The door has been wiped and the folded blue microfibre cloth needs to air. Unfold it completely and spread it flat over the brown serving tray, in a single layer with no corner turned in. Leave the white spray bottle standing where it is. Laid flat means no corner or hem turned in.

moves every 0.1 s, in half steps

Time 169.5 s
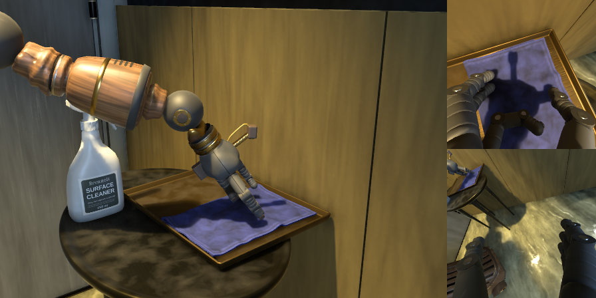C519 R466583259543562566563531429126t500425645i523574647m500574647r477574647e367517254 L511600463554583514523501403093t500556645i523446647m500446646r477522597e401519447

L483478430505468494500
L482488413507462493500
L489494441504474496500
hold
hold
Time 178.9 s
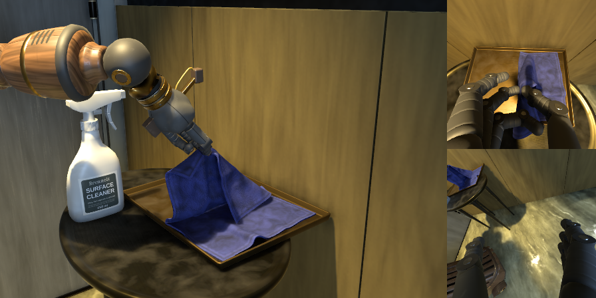C519 R466583259543561566564531429126t500425645i523574647m500574647r477574647e367517254 L488572461548577543560508420001t500508644i523470647m500490644r477522597e376523450

L453504566523500519500
L455518561528500520500m500512494
L454526559529498521500
L457534556529498521500
L461540551526496521500
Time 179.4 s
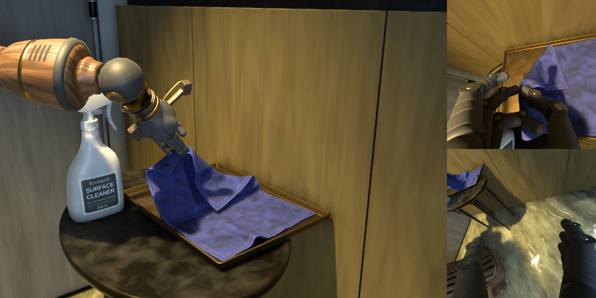C519 R466583259543561566564531429126t500425645i523574647m500574647r477574647e367517254 L474578480532570564555541428001t500508643i523470647m500489644r477522597e372522454

L465544544525490520500
L472548539523486519500
L476556535522482517500
L479560529521482519500m500512495
L483558522516488515500
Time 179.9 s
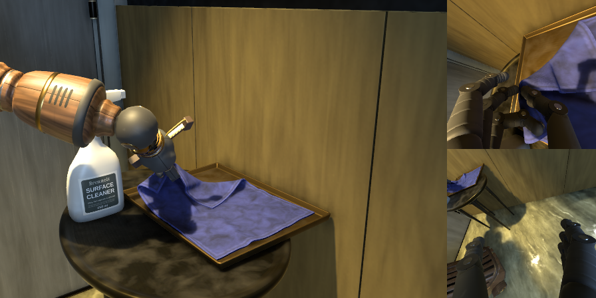C519 R466583259543562566563531429126t500425645i523574647m500574647r477574647e367517254 L467592490512559580555563445001t500507643i523470647m500489645r477522597e381525445

L487554518510494509500
L489544515506498505500
L493530507
L496516504
L499504501
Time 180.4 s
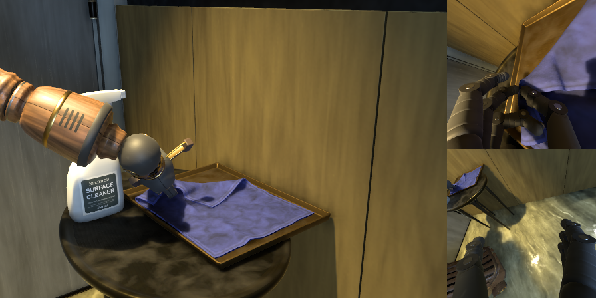C519 R466583259543562566563531429126t500425645i523574647m500574647r477574647e367517254 L465602493507555583553568450001t500507643i523470647m500489645r477522597e388525440

hold
hold
L497500506495492509500
L495500512491484516500
L495500514488478519500
L492502515487476520500
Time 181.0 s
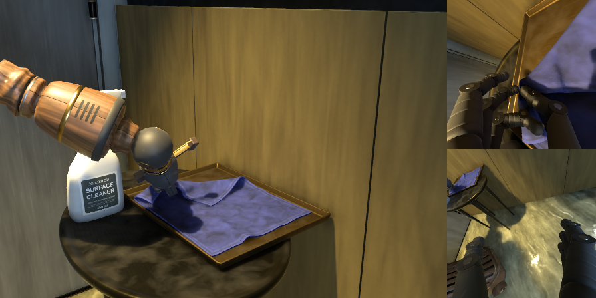C519 R466583259543561566564531429126t500425645i523574647m500574647r477574647e367517254 L464602494496559581552570451001t500507643i523470647m500489645r477522597e395523441

L493500513488480519500
L492498512489482517500
L495498506493488510500
L499500501
hold
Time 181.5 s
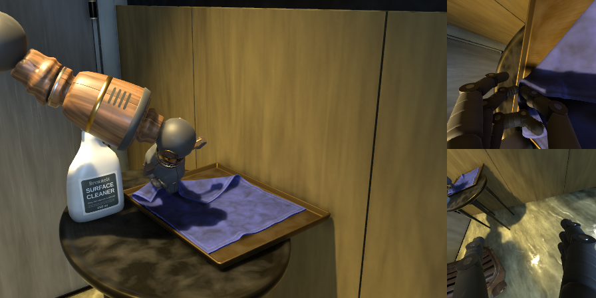C519 R466583259543562566563531429126t500425645i523574647m500574647r477574647e367517254 L462603497475564573549573453001t500507643i523470647m500489645r477522597e405519442

hold
Li500490500m500490502
Lm500491501
Li500490499m500491501
Li500495500m500491501
